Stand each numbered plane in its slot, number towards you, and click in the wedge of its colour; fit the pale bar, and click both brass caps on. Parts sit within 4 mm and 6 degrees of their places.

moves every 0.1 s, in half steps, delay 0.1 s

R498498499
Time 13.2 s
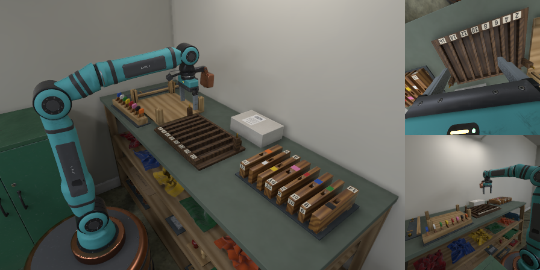C531 R486625537500600500447500585110

B501496500
B504486500
B509472500
B514459500
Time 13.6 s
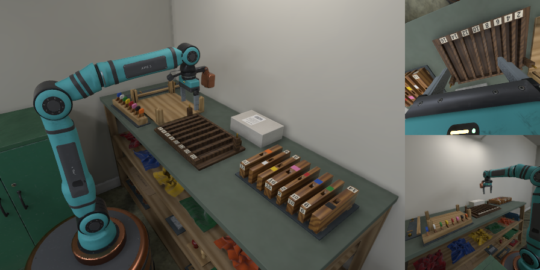C531 R488625535500600500447500585110

B517449499
B519442499
B519439499
B519441500
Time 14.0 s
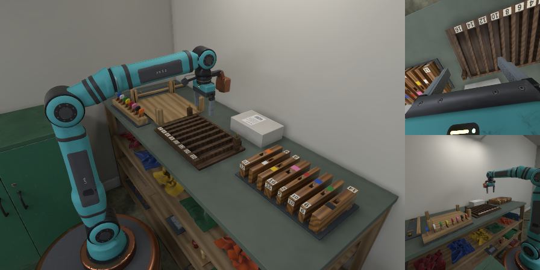C531 R506625520500600500447500585110

B517447500
B515456499
B511467499
B506481500
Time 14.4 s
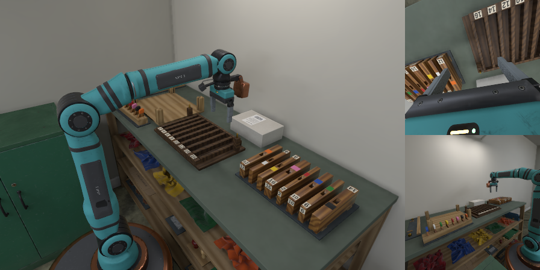C531 R523625505500600500448500585110

hold
hold
hold
hold
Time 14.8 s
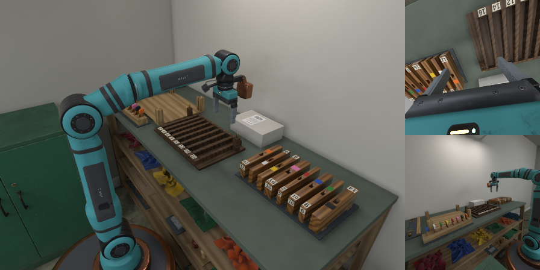C531 R525625504500600500447500585110

hold
hold
hold
R504488495500506500460
R514480488500514500460
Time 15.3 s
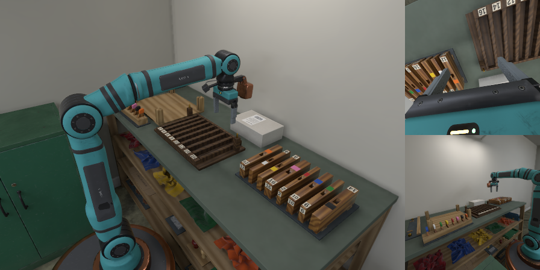C531 R525625504500600500448500585110

R538478473500532500460
R562484457500550500461
R585496443500568500500
R597506435500576500500
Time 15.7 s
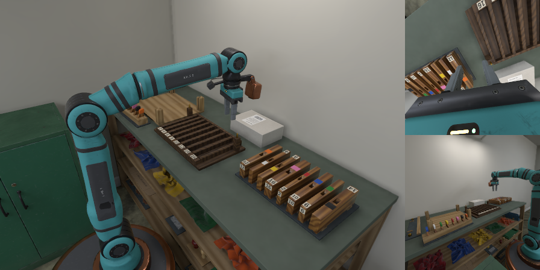C531 R533622499500600500467500594044

R600514429500582500500
R602518428498584499500
R602522428498584499500
R603526431498584499500
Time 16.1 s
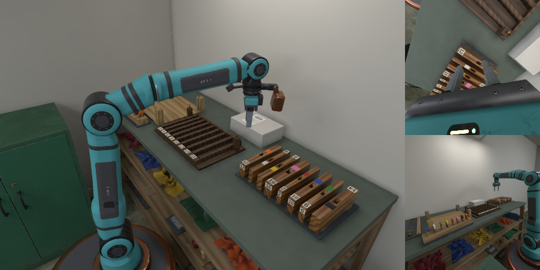C531 R551624487499600501516500599044

R603528431498584499500
R601528430498584499500
R601528430498584499500
R601528430499584497500
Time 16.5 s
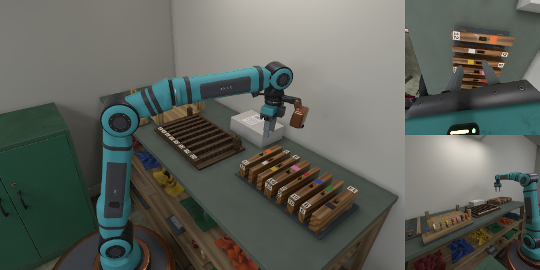C531 R569630475499600501563500578044

R601528430499582497500
R601528430498582499500
R601528432500584500500
R603528433500584500500
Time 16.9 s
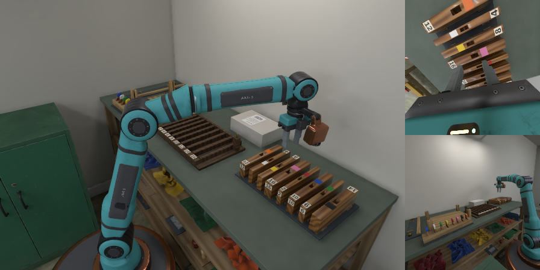C531 R588635462500600500593500537044

R601528432498584499500
R601530430498582499500
R601532432498584499500
R601532432500584500500
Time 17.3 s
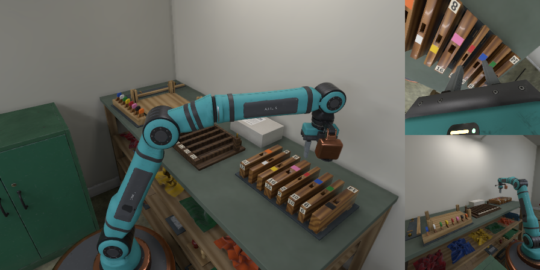C531 R606641450500600500599500486044

R601534432500584500500
R599536431500582500500
R592540437498576499500
R580542445498566499500
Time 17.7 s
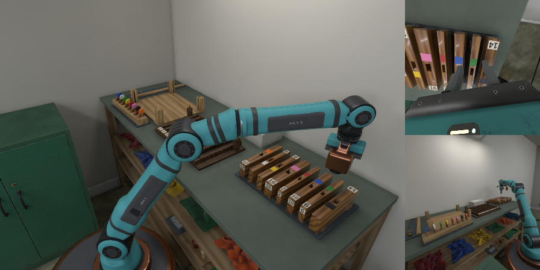C531 R625647438500600500579501439044

R555538463500548500500
R534530477501530498500
R513516490
hold
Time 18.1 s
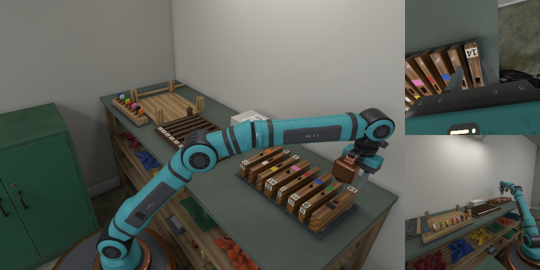C531 R634654431500600500560501420044

hold
R497498501500500500500
hold
hold
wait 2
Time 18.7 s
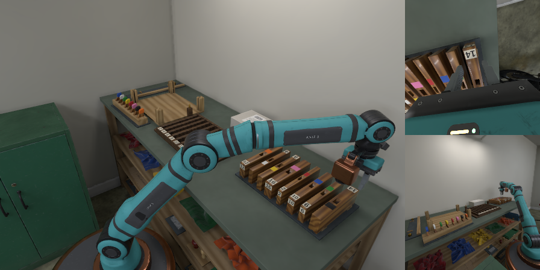C531 R635655431500600500558500419044

hold
R496494500
R495492502
hold
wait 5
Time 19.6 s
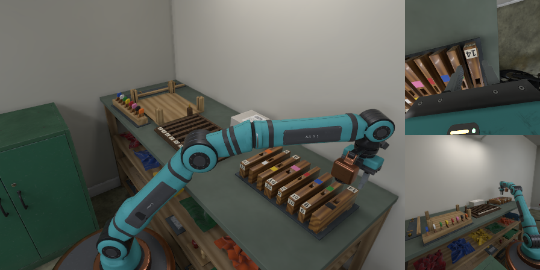C531 R635654431500600500558500419044

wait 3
R497506501
R499516502
R501532503498502499500
R501544503
R499556502
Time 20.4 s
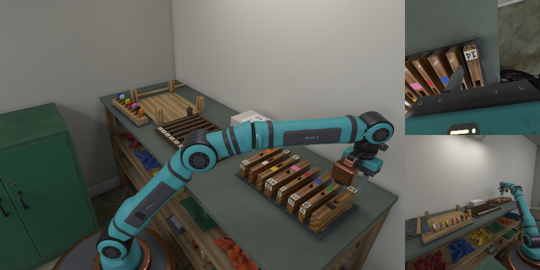C531 R635657431500600500558500419044

R497558501
R497552501
R497540501
R497522501
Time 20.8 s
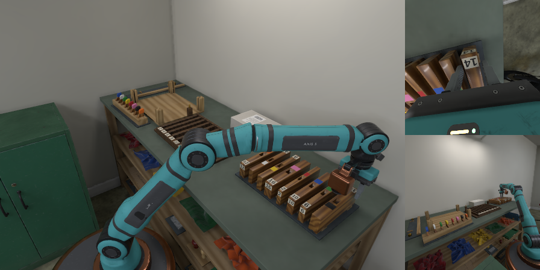C531 R635668431500600500557500418044

hold
hold
R497496501500500500460
R497496501500500500460
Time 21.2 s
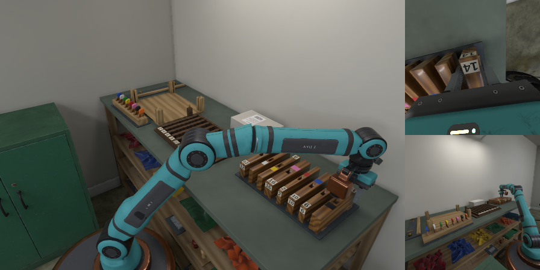C531 R635671432500600500557500418044

R497496501500500500460
R497496501500500500490
R497496501500500500490
R497496501500500500490
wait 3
R497492501
R497490501501500498500
R496488500
R496486500
R496484500
R496482500502500496500
R496480500
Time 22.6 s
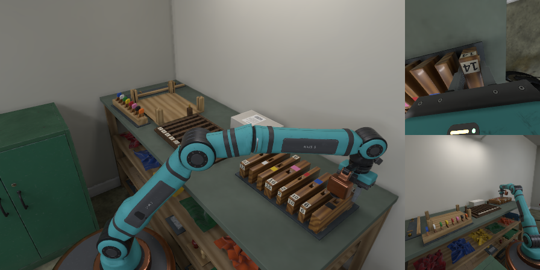C531 R635671432500600500558500418034

R496478500
R496476500
R496476500
R497478501503500497500
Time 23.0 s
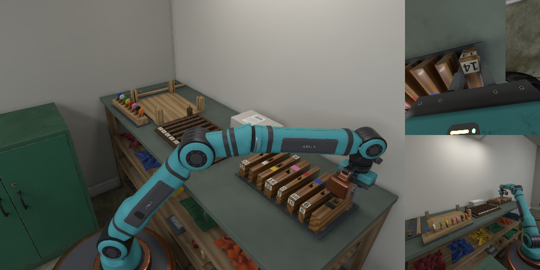C531 R635670431501600500558499418034

R497478501
R497478501
hold
hold
